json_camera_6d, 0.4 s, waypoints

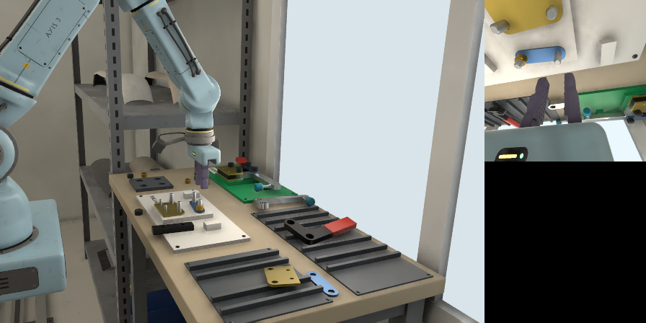R -98 43 1025, -1 97 24, -42 -22 88, 24. Base. Camera 352, 3 -97 -24
{"arm": {"position": [-0.098, 0.043, 1.025], "rotation": [-0.908, 0.090, -0.409, -0.419, -0.221, 0.881], "gripper": 0.024}, "base": [0.000, 0.000, 0.000]}

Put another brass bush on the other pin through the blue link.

{"arm": {"position": [-0.102, 0.014, 1.171], "rotation": [-0.908, 0.090, -0.408, -0.418, -0.229, 0.879], "gripper": 0.024}, "base": [0.000, 0.000, 0.000]}
